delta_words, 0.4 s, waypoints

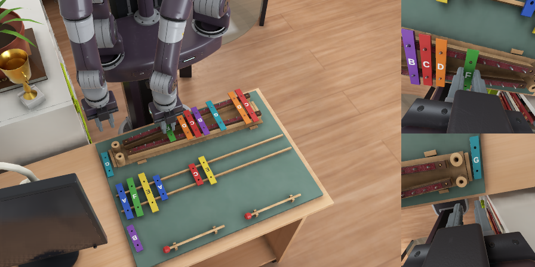R -287 1071 756, 0 100 -1, -92 0 -39, 26. L -94 1103 770, 0 100 0, -92 0 -39, 19. Base. Camera 1189, 1 83 56, 100 -1 0

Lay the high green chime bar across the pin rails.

R right 0 tipaway 0 L down 4 tipaway 0 close 19 B501501500
